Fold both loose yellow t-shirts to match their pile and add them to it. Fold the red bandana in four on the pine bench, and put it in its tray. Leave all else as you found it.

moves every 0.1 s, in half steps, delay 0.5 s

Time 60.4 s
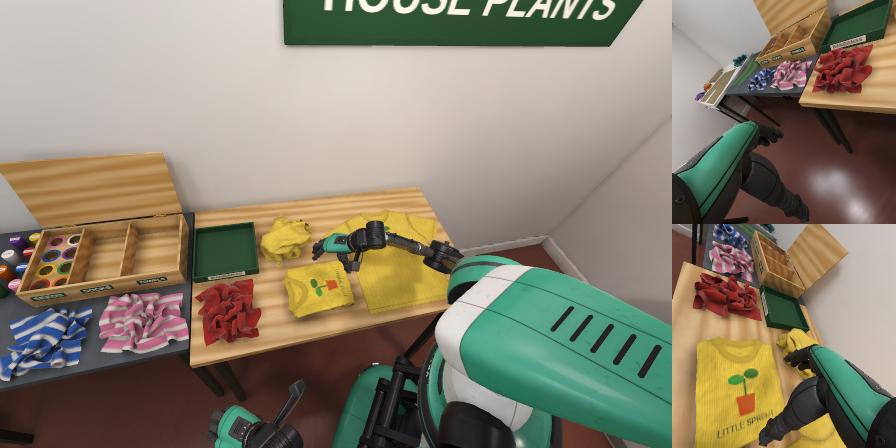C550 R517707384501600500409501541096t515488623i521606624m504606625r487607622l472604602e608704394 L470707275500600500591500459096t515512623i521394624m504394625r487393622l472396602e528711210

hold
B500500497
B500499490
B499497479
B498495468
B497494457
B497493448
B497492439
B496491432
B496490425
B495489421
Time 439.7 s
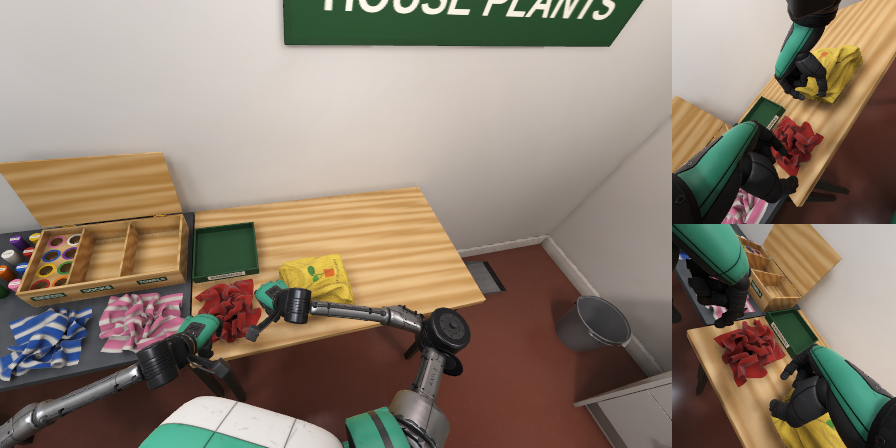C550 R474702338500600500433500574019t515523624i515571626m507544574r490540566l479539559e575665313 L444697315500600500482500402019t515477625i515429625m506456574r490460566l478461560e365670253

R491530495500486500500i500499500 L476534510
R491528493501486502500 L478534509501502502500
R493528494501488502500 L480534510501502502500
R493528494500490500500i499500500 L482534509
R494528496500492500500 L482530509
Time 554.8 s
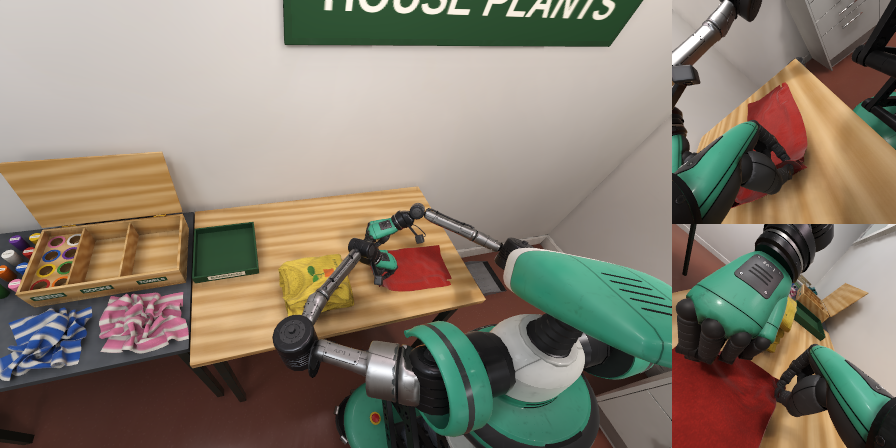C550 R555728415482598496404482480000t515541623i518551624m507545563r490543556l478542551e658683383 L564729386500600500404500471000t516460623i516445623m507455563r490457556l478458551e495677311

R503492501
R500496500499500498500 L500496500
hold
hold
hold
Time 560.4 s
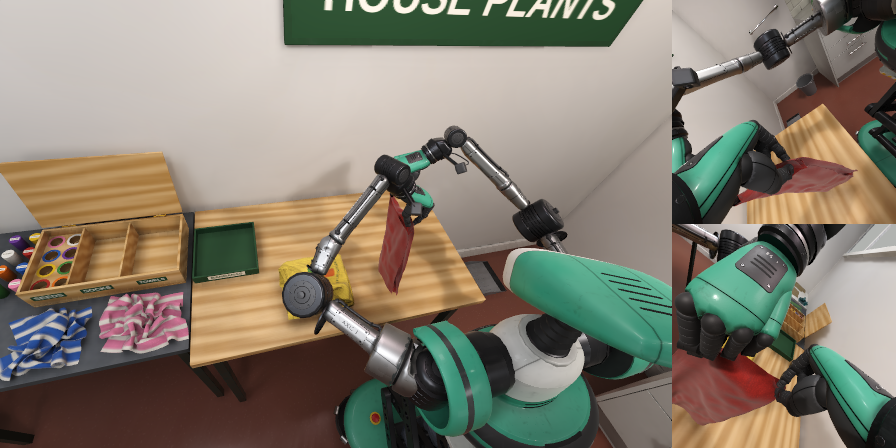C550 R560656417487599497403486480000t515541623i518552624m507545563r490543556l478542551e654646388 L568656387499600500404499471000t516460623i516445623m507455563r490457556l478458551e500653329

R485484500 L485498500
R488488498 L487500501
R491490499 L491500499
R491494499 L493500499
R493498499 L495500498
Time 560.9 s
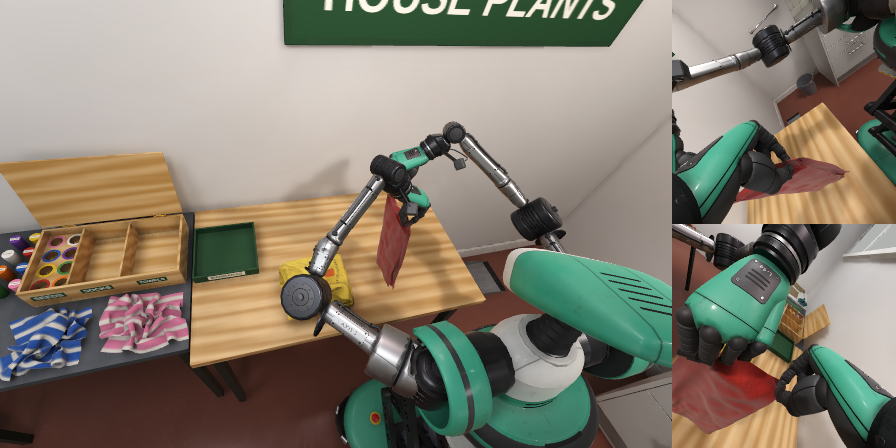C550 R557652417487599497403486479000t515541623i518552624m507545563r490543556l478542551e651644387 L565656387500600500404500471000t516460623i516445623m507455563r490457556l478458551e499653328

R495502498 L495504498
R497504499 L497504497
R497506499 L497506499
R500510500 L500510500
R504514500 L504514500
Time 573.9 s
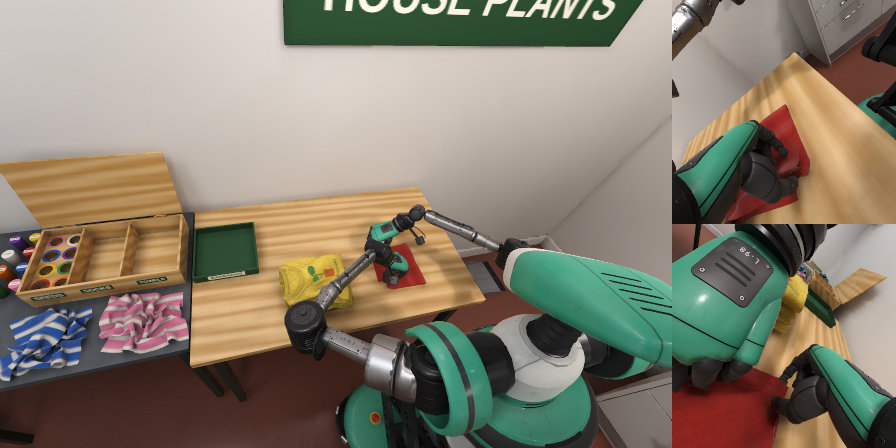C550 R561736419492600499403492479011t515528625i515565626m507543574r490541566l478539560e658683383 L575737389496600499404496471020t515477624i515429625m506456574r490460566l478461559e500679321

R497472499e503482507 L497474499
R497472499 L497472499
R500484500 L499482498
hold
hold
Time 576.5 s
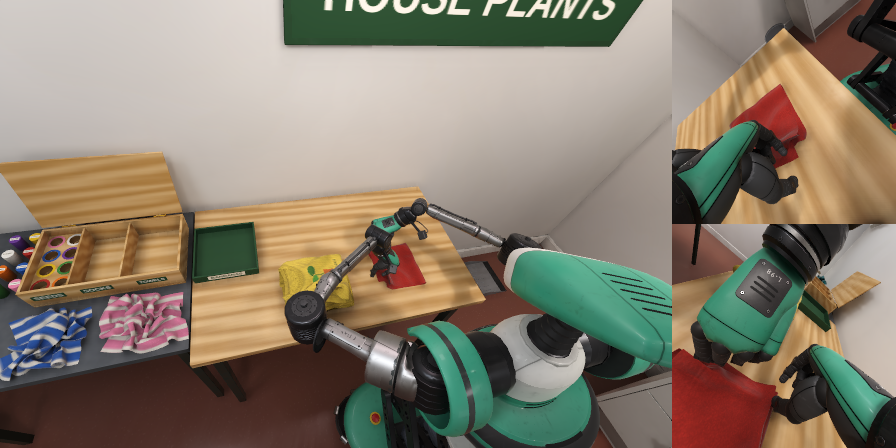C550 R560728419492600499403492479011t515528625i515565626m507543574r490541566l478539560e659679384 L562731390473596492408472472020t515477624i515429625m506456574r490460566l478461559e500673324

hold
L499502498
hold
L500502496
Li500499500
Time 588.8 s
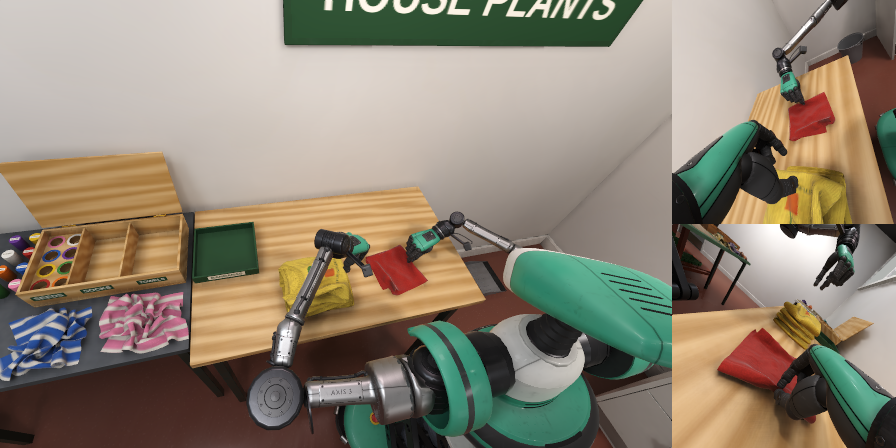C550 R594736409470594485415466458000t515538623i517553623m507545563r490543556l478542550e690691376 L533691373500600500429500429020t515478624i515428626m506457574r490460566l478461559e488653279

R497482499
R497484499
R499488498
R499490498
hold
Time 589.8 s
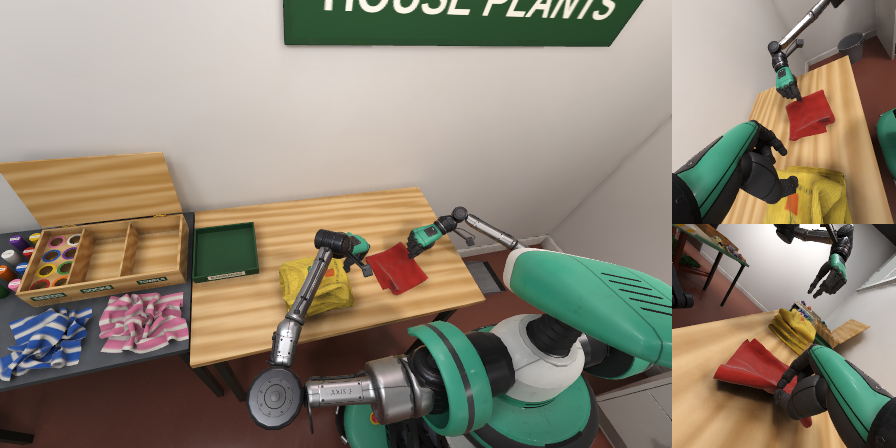C550 R593728409470594485415466459000t515538623i517553623m507545563r490543556l478542550e691688377 L533691373500600500429500429020t515478624i515428626m506457574r490460566l478461559e488653279

R489474494
R486466493501500497500
R488468492
R488468492501500497500e497482510
R489470494e497482510
R487470494501500497500
R486470493
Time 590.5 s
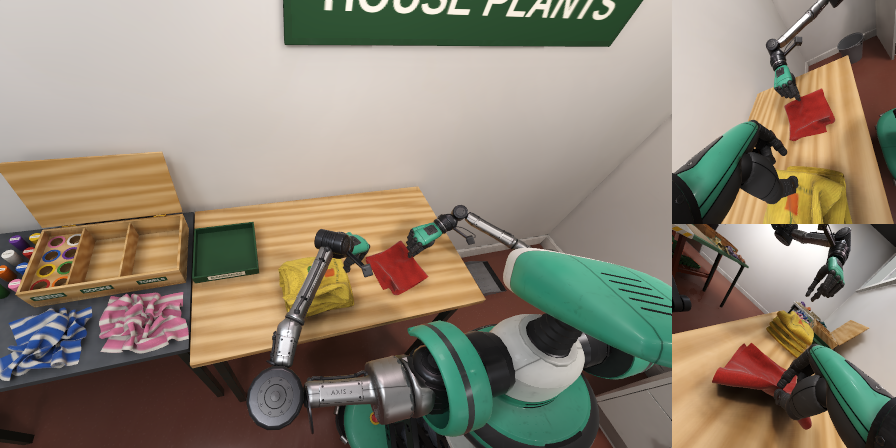C550 R591725408470594485415466458000t515538623i517553623m507545563r490543556l478542550e690688377 L533691373500600500429500429020t515478624i515428626m506457574r490460566l478461559e488653279

R487470494501500497500
R490470496
R490470496502500499500
R487470494502500499500
R487472494501502497500
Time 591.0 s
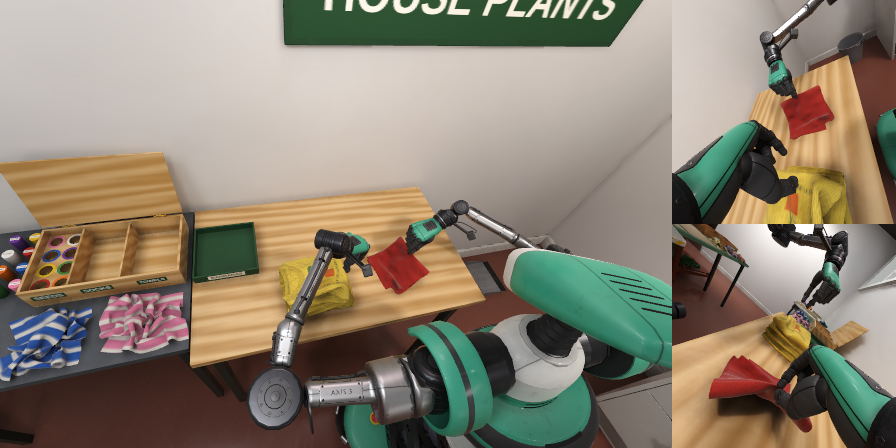C550 R588717406472595486415469458000t515538623i517553623m507545563r490543556l478542550e690684379 L533691373500600500429500429020t515478624i515428626m506457574r490460566l478461559e488653279

R487472494500502496500
R488472496503502497500
R488472496503502497500
R490470496501502497500
R490472496501502497500
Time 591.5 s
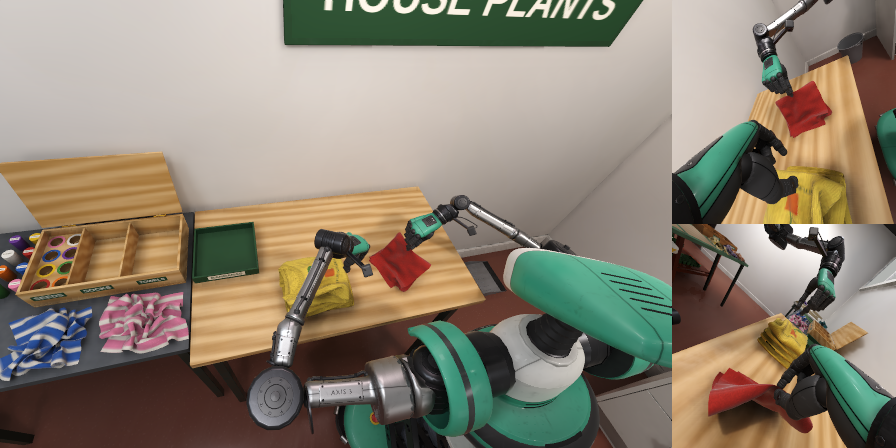C550 R585710405474596487414471458000t515538623i517553623m507545563r490543556l478542550e688681381 L533691373500600500429500429020t515478624i515428626m506457574r490460566l478461559e488653279

R488472496501502497500
R488472496500502496500
R488472496502502495500
R490472497e492478507
R490474496501502497500
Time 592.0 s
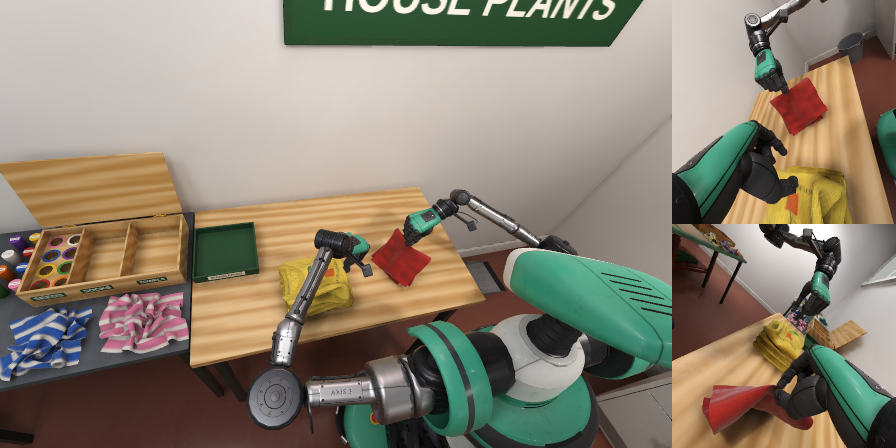C550 R582703404477597489412474459000t515538623i517553623m507545563r490543556l478542550e685678383 L533691373500600500429500429020t515478624i515428626m506457574r490460566l478461559e488653279

R490474496501502497500
R490476496501502497500
R490474497503502497500
R490474497502504495500
R490474497
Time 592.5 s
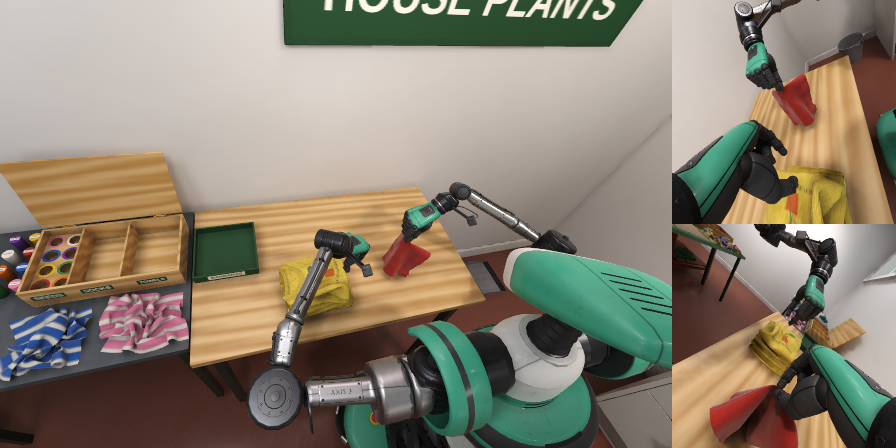C550 R579696404479597491411478460000t515538623i517553623m507545563r490543556l478542550e683674385 L533691373500600500429500429020t515478624i515428626m506457574r490460566l478461559e488653279

R490474497501502497500
R490476497501502497500
R493484499
R497494499
hold
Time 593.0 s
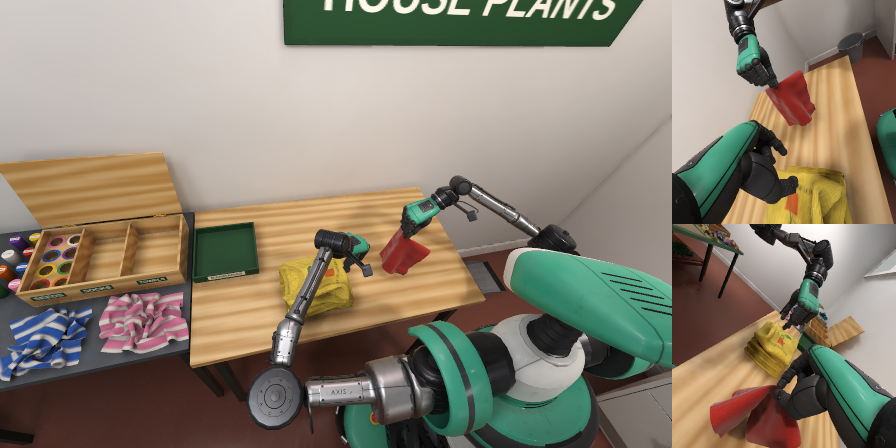C550 R577690403483598493409481462000t515538623i517553623m507545563r490543556l478542550e680670387 L533691373500600500429500429020t515478624i515428626m506457574r490460566l478461559e488653279

hold
hold
hold
hold
hold
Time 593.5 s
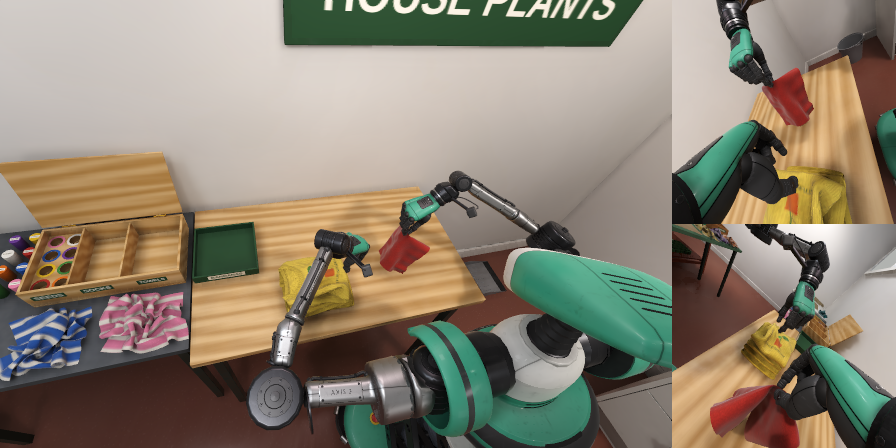C550 R575686403484599494409483463000t515538623i517553623m507545563r490543556l478542550e678667388 L533691373500600500429500429020t515478624i515428626m506457574r490460566l478461559e488653279

hold
hold
hold
hold
hold
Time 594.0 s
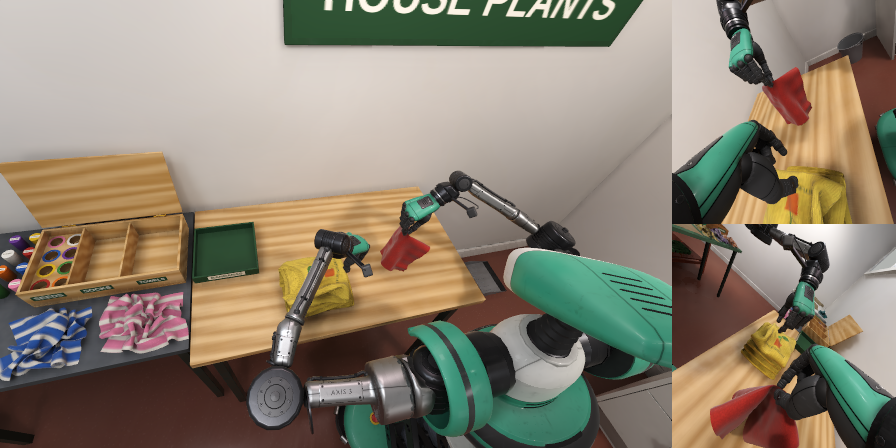C550 R575686403484598494409483463000t515538623i517553623m507545563r490543556l478542550e678667388 L533691373500600500429500429020t515478624i515428626m506457574r490460566l478461559e488653279

hold
hold
hold
hold
hold
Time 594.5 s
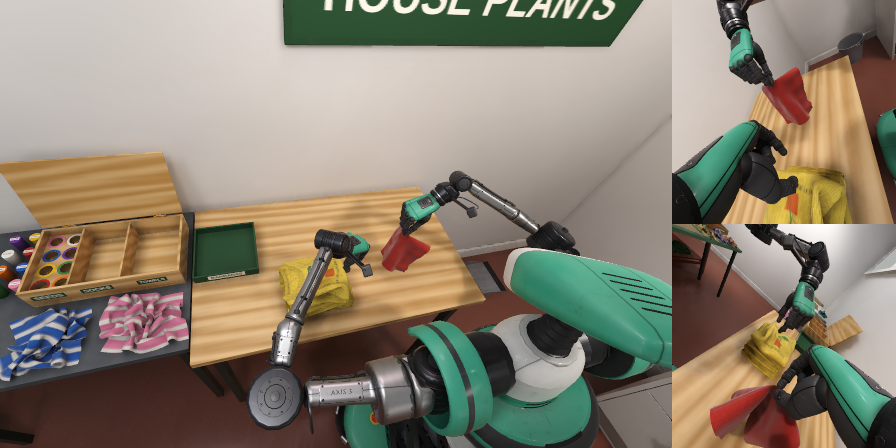C550 R575686403484598494409483463000t515538623i517553623m507545563r490543556l478542550e678667388 L533691373500600500429500429020t515478624i515428626m506457574r490460566l478461559e488653279

hold
hold
hold
hold
hold
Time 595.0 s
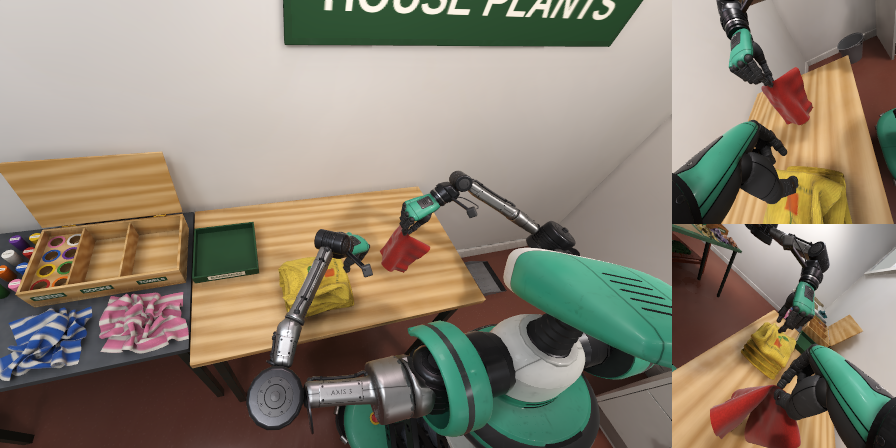C550 R575686403484598494409483463000t515538623i517553623m507545563r490543556l478542550e678667388 L533691373500600500429500429020t515478624i515428626m506457574r490460566l478461559e488653279

hold
hold
hold
R507490501500510500500
R513480506501518502500
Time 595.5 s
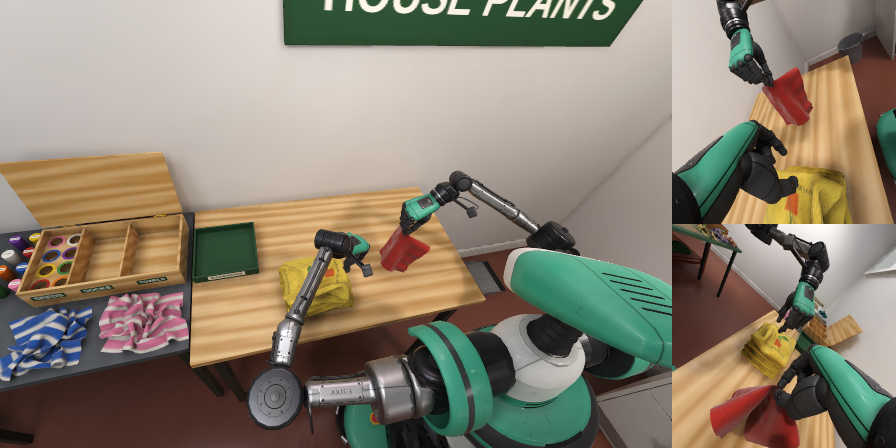C550 R575686403484598494409483463000t515538623i517553623m507545563r490543556l478542550e678667388 L533691373500600500429500429020t515478624i515428626m506457574r490460566l478461559e488653279

R518474508501524502500
R517476506501524502500
R517476506499524503500
R517476506499524503500e535484495
R517478506501524502500
R517478506501524502500
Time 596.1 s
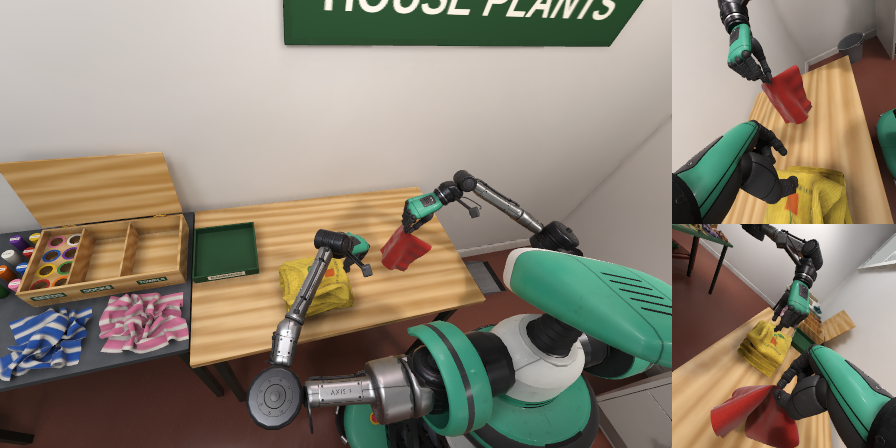C550 R577684404483598495406482471000t515538623i517553623m507545563r490543556l478542550e680666387 L533691373500600500429500429020t515478624i515428626m506457574r490460566l478461559e488653279

R517478506499524503500 L500498500
R517478504499524503500
R515480505501524502500
R516480507501524502500
R516480507501524502500
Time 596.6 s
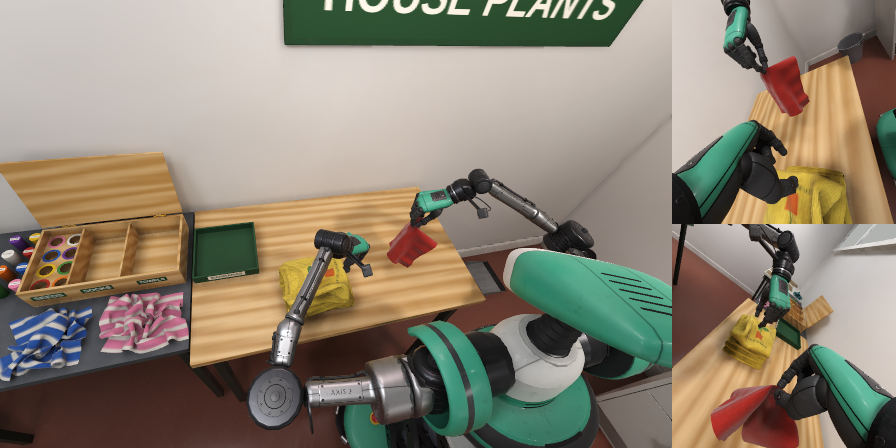C550 R581678405481598499402481491000t515538623i517553623m507545563r490543556l478542550e688663386 L533691373500600500429500429020t515478624i515428626m506457574r490460566l478461559e488653279

R517480504501524502500
R517480504501524502500
R517482506499524503500
R515482505499524503500
R515484505501524502500
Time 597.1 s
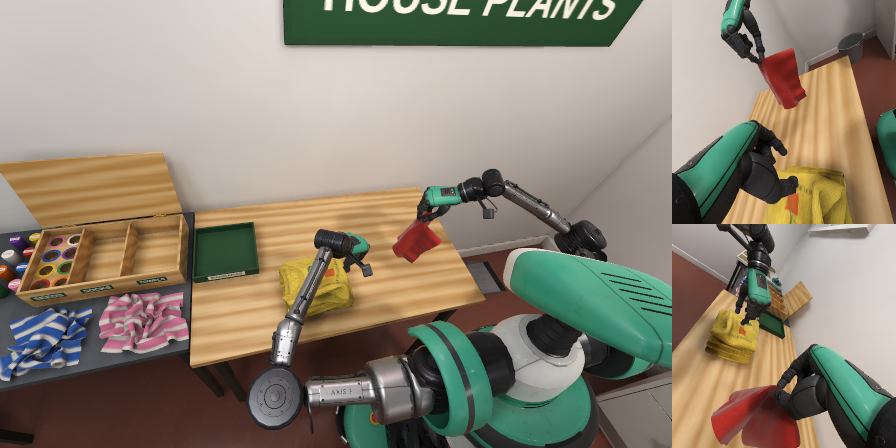C550 R585673407479598503403479512000t515538623i517553623m507545563r490543556l478542550e694660384 L533691373500600500429500429020t515478624i515428626m506457574r490460566l478461559e488653279

R515484505501524502500
R517484504501524502500e512482493
R517484504501524502500e510480494
R515486505501522502500
R515488505501522502500
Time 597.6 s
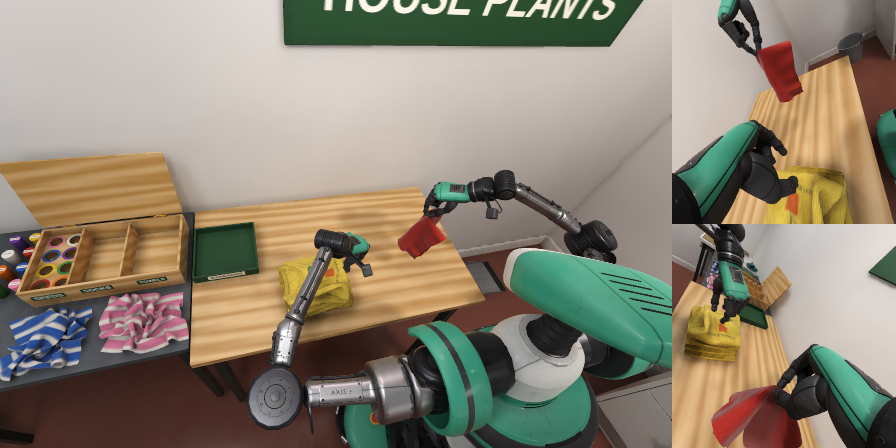C550 R589668409478597508408477533000t515538623i517553623m507545563r490543556l478542550e699657382 L533691373500600500429500429020t515478624i515428626m506457574r490460566l478461559e488653279

R515486505503524501500
R515486505503524501500
R514486503502524499500
R514486503500524500500
R514486503503522501500
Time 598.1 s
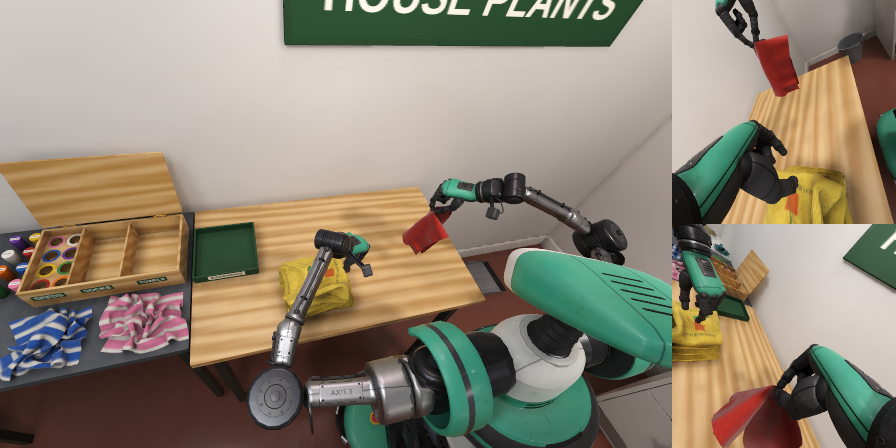C550 R593665410479597513417475551000t515538623i517553623m507545563r490543556l478542550e702654381 L533691373500600500429500429020t515478624i515428626m506457574r490460566l478461559e488653279

R515488505503522501500
R515488505503524501500
R514488503501524502500
R514488503501524502500
R515490505500524500500
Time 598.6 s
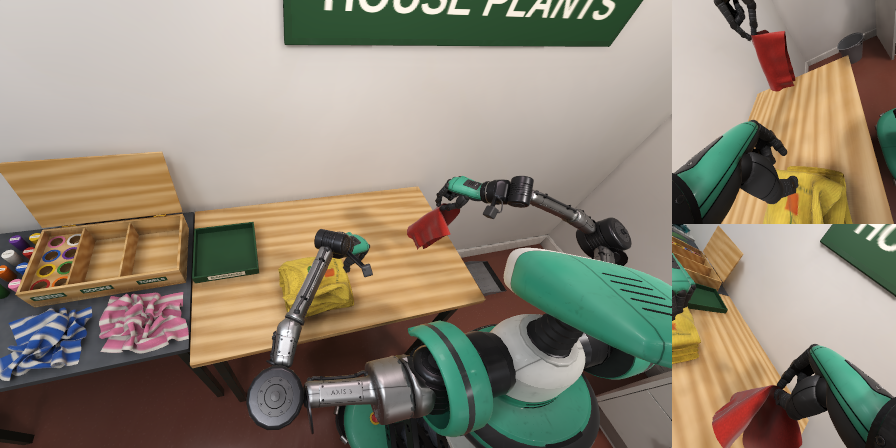C550 R597661412481596519430474567000t515538623i517553623m507545563r490543556l478542550e703651380 L533691373500600500429500429020t515478624i515428626m506457574r490460566l478461559e488653279

R515490505502524499500
R514490503503524501500
R514488503503524501500
R514490503501524502500e494484502
R512490504501522502500
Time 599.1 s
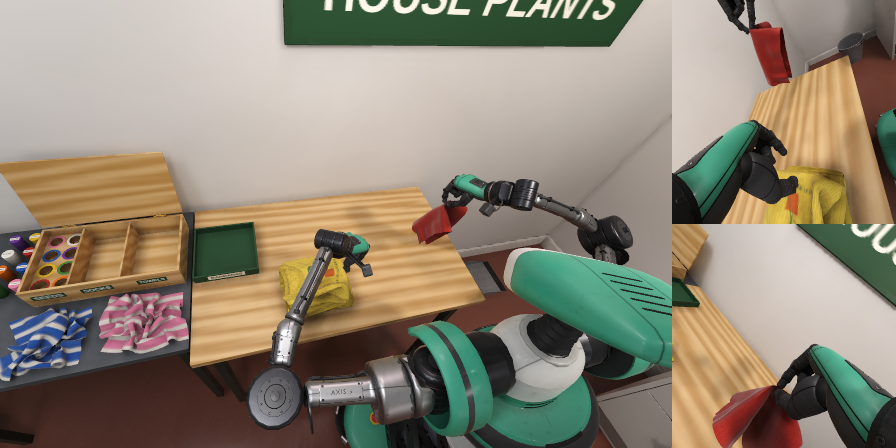C550 R601658413484596524446471579000t515538623i517553623m507545563r490543556l478542550e703649381 L533691373500600500429500429020t515478624i515428626m506457574r490460566l478461559e488653279

R513492506503524501500
R513492506502522499500
R510496503500514500500
R504498499500506500500
hold
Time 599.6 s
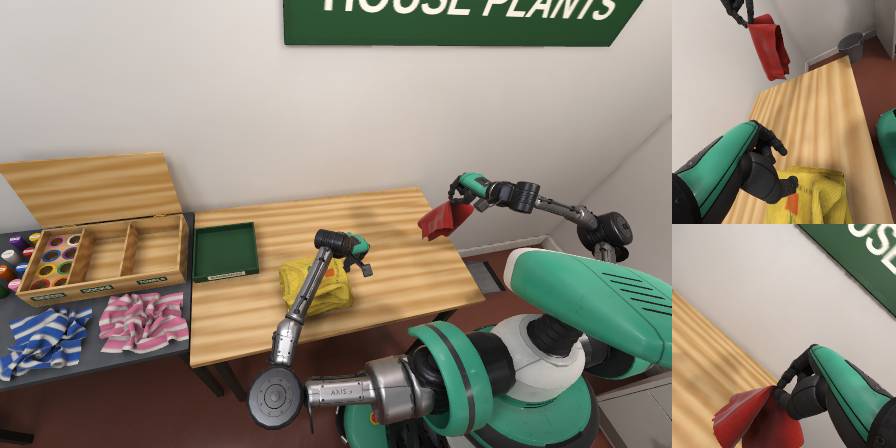C550 R605656414489595528464470588000t515538623i517553623m507545563r490543556l478542550e700646382 L533691373500600500429500429020t515478624i515428626m506457574r490460566l478461559e488653279

hold
hold
hold
hold
hold
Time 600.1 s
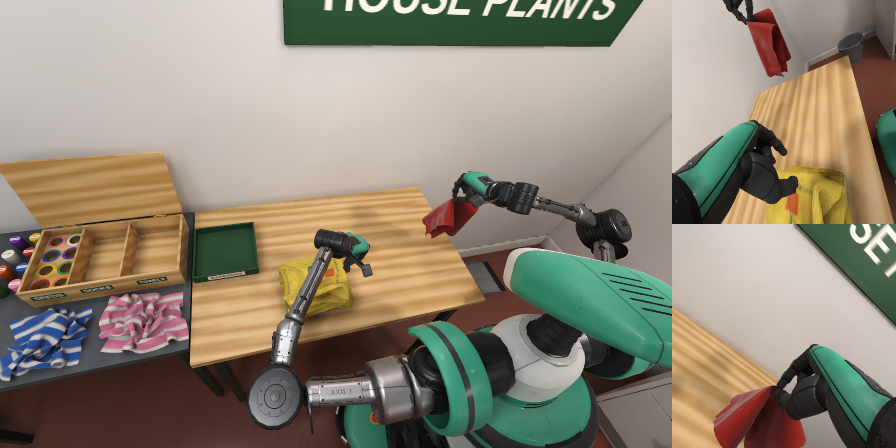C550 R607655415492595530475469592000t515538623i517553623m507545563r490543556l478542550e698644382 L533691373500600500429500429020t515478624i515428626m506457574r490460566l478461559e488653279

hold
hold
hold
hold
hold
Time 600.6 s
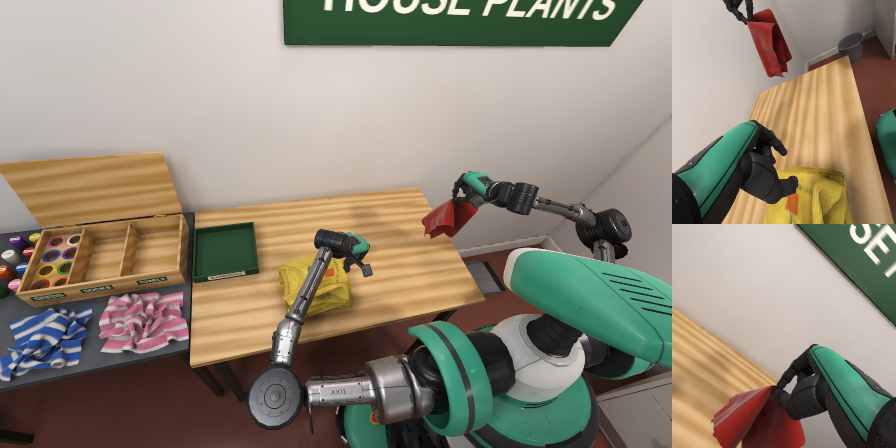C550 R607655415492595530475469592000t515538623i517553623m507545563r490543556l478542550e698644382 L533691373500600500429500429020t515478624i515428626m506457574r490460566l478461559e488653279

hold
hold
hold
hold
B500503500
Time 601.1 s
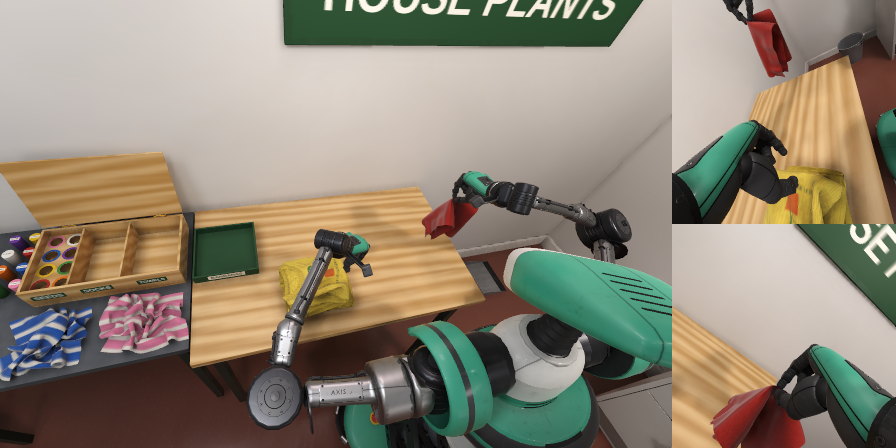C550 R607655415492595530475469592000t515538623i517553623m507545563r490543556l478542550e698644382 L533691373500600500429500429020t515478624i515428626m506457574r490460566l478461559e488653279

B500508500
B500513500
B500518500
B500523500
B500529500
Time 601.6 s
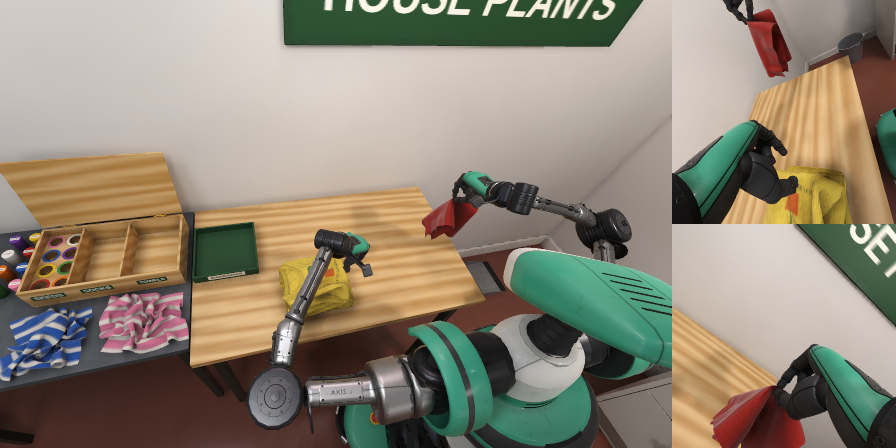C550 R607655415492595530475469592000t515538623i517553623m507545563r490543556l478542550e698644382 L533691373500600500429500429020t515478624i515428626m506457574r490460566l478461559e488653279

B500533500
B500537500
B500541500
B500545501
B500549501
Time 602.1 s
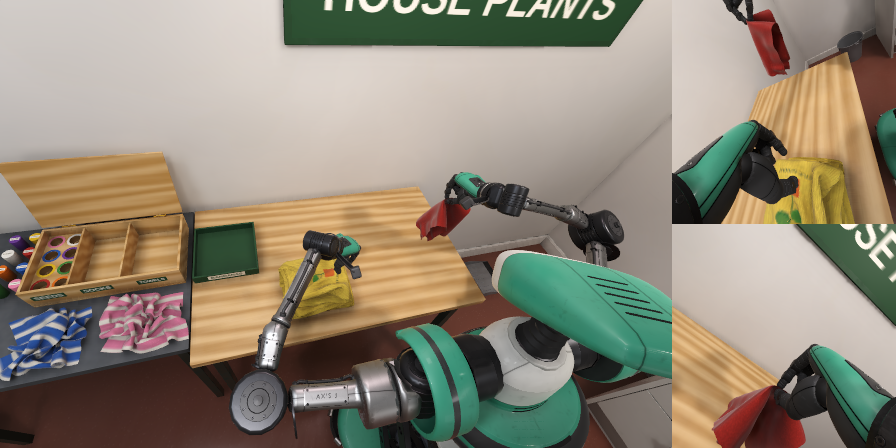C550 R599655413492595530475469592000t515538623i517553623m507545563r490543556l478542550e691644380 L525691371500600500429500429020t515478624i515428626m506457574r490460566l478461559e481653277

B500552500
B499556500
B499558500
B500561501
B500563500
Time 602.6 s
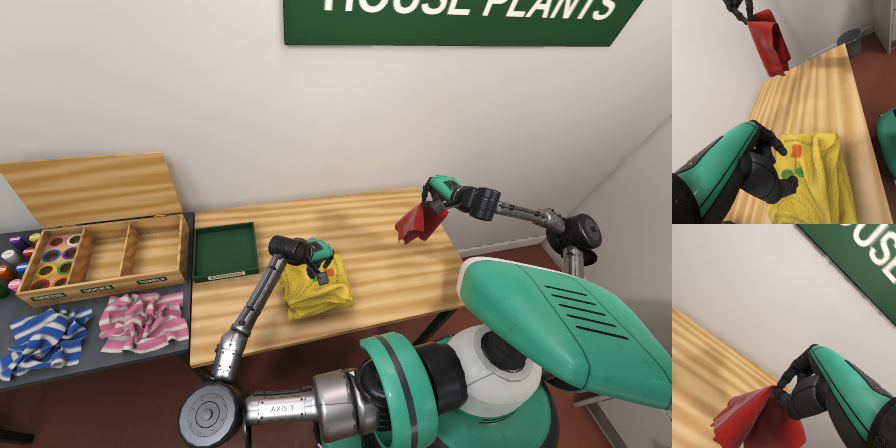C550 R579655408492595530475469592000t515538623i517553623m507545563r490543556l478542550e673644376 L505691366500600500429500429020t515478624i515428626m506457574r490460566l478461559e463653272

B500565500
B500565500
B500566501
B500567501
B500567500
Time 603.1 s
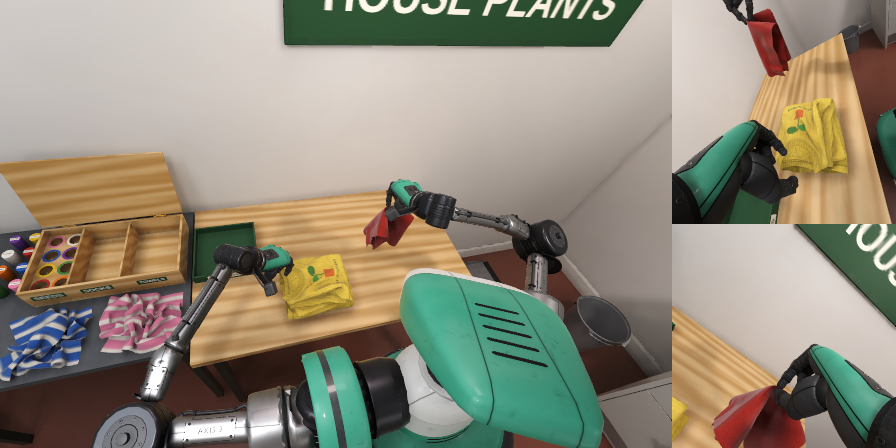C550 R551654400492595530475469592000t515538623i517553623m507545563r490543556l478542550e645644368 L477691358500600500429500429020t515478624i515428626m506457574r490460566l478461559e435653265

B500567500
B499566500
B499565501
B500563501
B500562501
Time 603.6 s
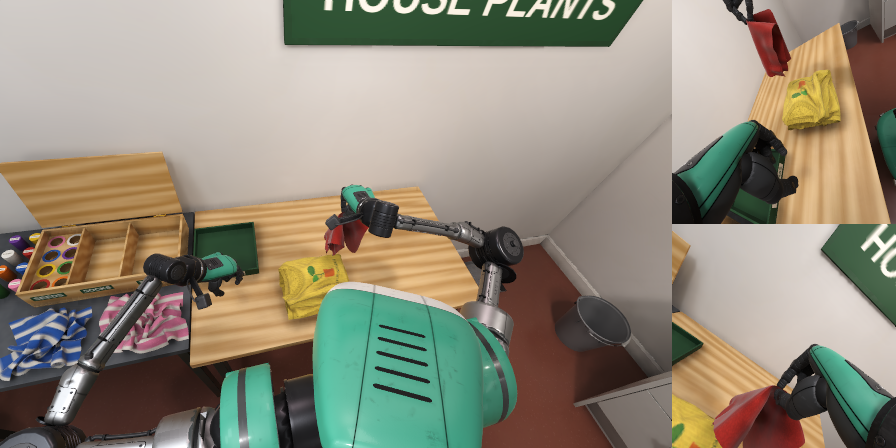C550 R518655391492595530475469592000t515538623i517553623m507545563r490543556l478542550e613644360 L444691349500600500429500429020t515478624i515428626m506457574r490460566l478461559e403653256

R501500502 B500559500
B500557500
B500553500
B500550500
B500547500
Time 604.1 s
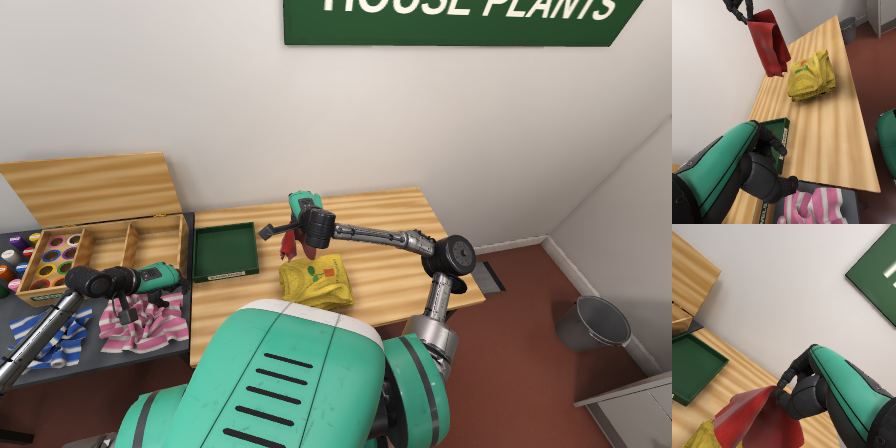C550 R486654383492595530475469592000t515538623i517553623m507545563r490543556l478542550e581644351 L412691341500600500430500429020t515478624i515428626m506457574r490460566l478461559e371653247

B500543500
B500539500
B500534501
B500530501
B499525500
